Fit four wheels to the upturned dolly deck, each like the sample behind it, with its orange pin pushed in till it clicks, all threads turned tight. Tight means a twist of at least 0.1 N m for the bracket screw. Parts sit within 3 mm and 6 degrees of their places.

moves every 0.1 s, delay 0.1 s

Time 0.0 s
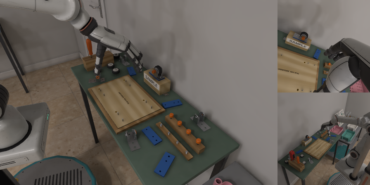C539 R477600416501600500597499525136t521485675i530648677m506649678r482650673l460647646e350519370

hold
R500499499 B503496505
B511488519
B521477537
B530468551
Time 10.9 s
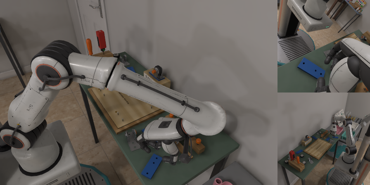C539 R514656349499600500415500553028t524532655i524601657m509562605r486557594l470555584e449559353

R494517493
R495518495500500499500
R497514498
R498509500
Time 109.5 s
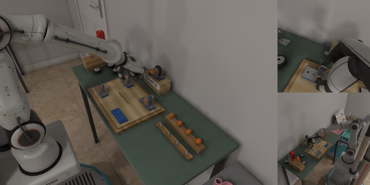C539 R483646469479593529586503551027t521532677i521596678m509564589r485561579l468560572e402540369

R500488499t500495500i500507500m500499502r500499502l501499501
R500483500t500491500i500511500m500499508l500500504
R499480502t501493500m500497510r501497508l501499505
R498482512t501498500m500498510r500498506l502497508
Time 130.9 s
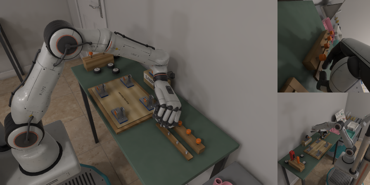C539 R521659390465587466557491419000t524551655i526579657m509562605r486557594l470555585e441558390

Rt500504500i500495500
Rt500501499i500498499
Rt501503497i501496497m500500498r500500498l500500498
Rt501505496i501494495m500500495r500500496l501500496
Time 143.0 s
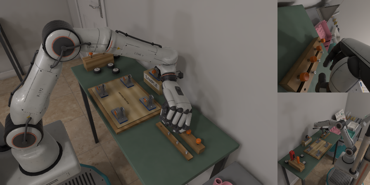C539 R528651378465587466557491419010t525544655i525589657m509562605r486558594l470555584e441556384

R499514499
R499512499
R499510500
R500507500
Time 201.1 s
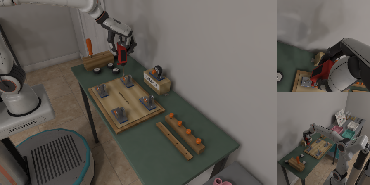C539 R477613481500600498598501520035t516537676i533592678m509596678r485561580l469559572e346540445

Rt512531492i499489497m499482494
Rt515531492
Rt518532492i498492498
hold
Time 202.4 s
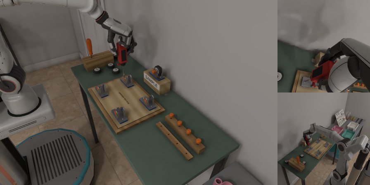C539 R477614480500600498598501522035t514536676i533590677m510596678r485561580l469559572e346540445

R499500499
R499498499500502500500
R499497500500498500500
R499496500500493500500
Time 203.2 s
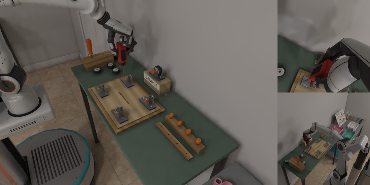C539 R477613480499600498592502540036t523537677i533594678m509595678r485561580l469559572e348540444

R499494500501487500500t510531490i498484496m498484494
R498494500501487500500
R498495500501487500500t504531490m499487494
R498495500501488500500t500531491m500489495
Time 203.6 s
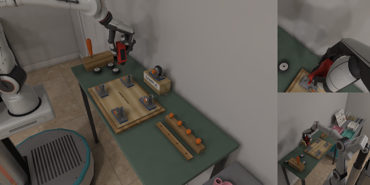C539 R477613480500600497580501560035t532537677i533595678m508591677r485561580l469559572e351540444

R499496499501493501500
R499496499t496530491i498482495
R499495500
R499494500t496530491
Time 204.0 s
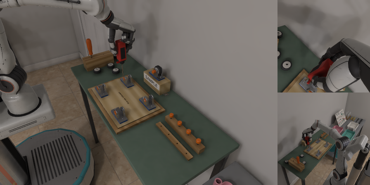C539 R476611480500600498572501569034t532537677i533595678m508591677r485561580l469559572e353540444

hold
Rt496530491i499483495
hold
R499498499
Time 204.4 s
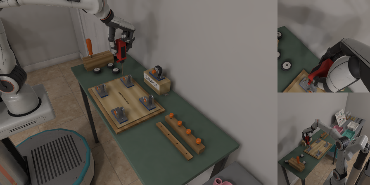C539 R476610481500600498573501569035t529537677i533595678m508592677r485561580l469559572e353540444

R499497499t498530491m500486495
R500490497
R502481494t497530491
R507471487
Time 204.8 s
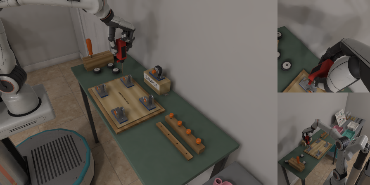C539 R476608480500600498573501569035t526537677i534595678m508593678r485561580l469559572e353540444

R511466479500501500500
R516468470
R520473463500501500500
R523481458
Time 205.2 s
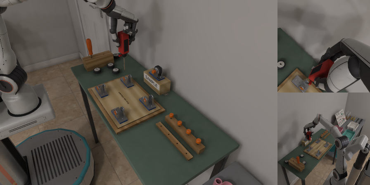C539 R482595472500600498573501568035t525537677i534594678m508594678r485561580l469559572e358541443

R523487457500501500500
R524491456t498530491i498485496
R523493456500501500500
R522496457
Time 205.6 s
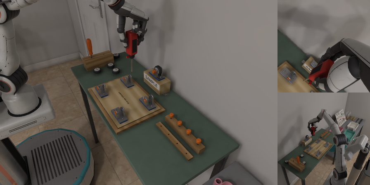C539 R493589453500600499574501567035t524537677i534594678m508594678r485561580l469559572e371545439

R520498461499501500500
R515507471
R510516482499501499500
R504526491
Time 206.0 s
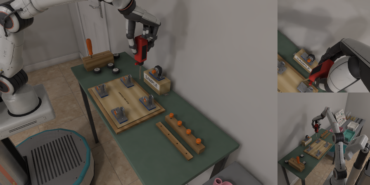C539 R502590437499600499575502566036t523537677i534594678m508594678r485561580l469559572e384552433

R500530496
R499527499
R499518501500501500500t498529491m500484494
R498510501
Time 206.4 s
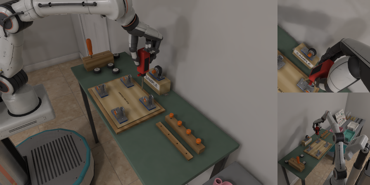C539 R504602434500600498575502566036t523537677i534594678m508594678r485561580l469559572e383551433

R498506501
hold
hold
hold
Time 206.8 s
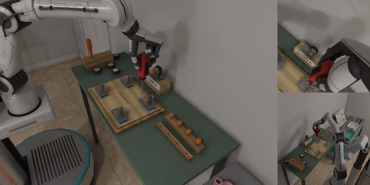C539 R504606434499600498576502565036t521537677i534593678m509594678r485561580l469559572e383551433

R498498500
R498498500500500499500
R498499501499500497500
R497501501499500496500
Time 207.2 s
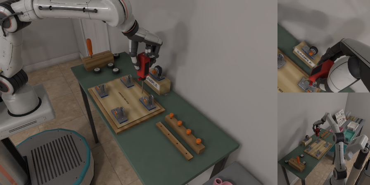C539 R504606434501600498576501565036t521537677i534593678m509594678r485561580l469559572e382551433

R497503502499500497500
R498503501499500498500
Rt501530491
R499499499500500499500
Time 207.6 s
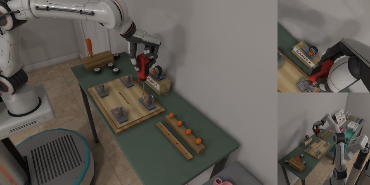C539 R504608434504600497576499565036t521537677i534593678m509594678r485561580l469559572e379549434

hold
hold
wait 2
R498497501
hold
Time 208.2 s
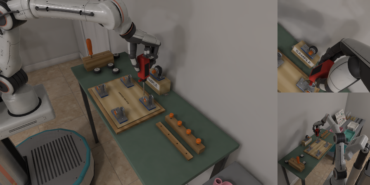C539 R504608434505600497576498565036t521537677i534593678m509594678r485561580l469559572e379549434

R498498501
hold
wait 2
R498501499
R498504498
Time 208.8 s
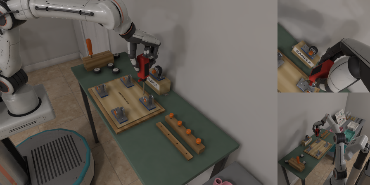C539 R504608434505600497576498565036t521537677i534593678m509594678r485561580l469559572e378548434

R498504498
R499503499
R499503500
R499503500
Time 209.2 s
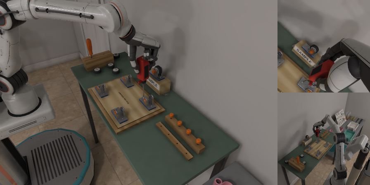C539 R504611434505600497576498565036t521537677i534593678m509594678r485561580l469559572e378548434

R498503501
R498504501
R499506500
R499507500
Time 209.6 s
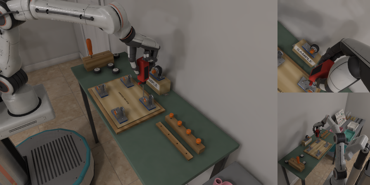C539 R504612434505600497576498565036t521537677i534593678m509594678r485561580l469559572e378548434

R499508500
hold
hold
hold
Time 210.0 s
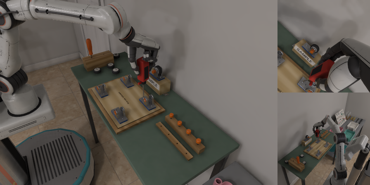C539 R503612434506600497576498565036t521537676i534593678m509594678r485561580l469559572e378548434

hold
hold
hold
hold
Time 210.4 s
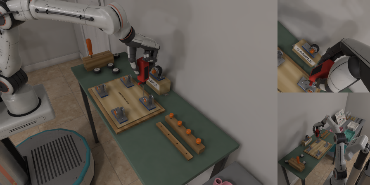C539 R504612434506600497576498565036t521537676i534593678m509594678r485561580l469559572e378548434

hold
R499507500t502530491i498487496m499484493
hold
hold
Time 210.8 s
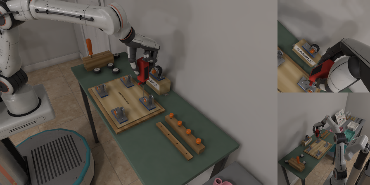C539 R503613434506600497576498565036t521537676i534593678m509594678r485561580l469559572e378548434

hold
hold
hold
hold
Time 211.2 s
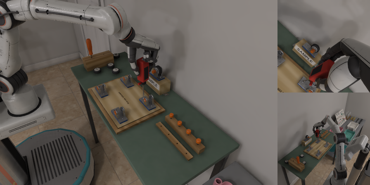C539 R503613434505600497576498565036t521537676i533593678m508594678r485561580l469559572e378548434

hold
R500506500
hold
hold
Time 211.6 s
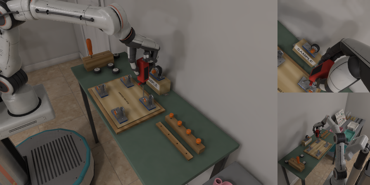C539 R503613434505600497576498565036t521537676i533593678m508594678r485561580l469559572e378548434

hold
hold
R499506499
hold
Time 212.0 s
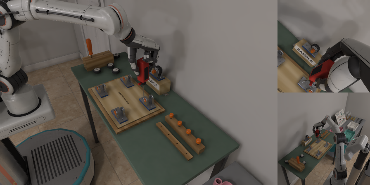C539 R504613434505600497576498565036t521537676i533593678m508594678r485561580l469559572e378548434

hold
hold
hold
hold
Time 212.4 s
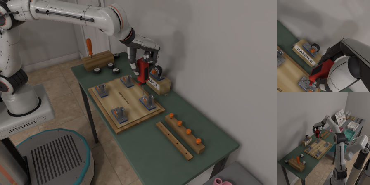C539 R503613434505600497576498565036t521537676i533593678m508594678r485561580l469559572e378548434

hold
hold
hold
R500505500
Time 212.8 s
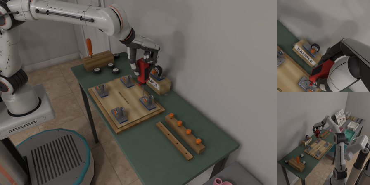C539 R503613434505600497576498565036t519537676i533593678m508595678r485561580l469559572e378548434

Rt506530491
hold
Rt511531492i499490498m499482494
R500505499
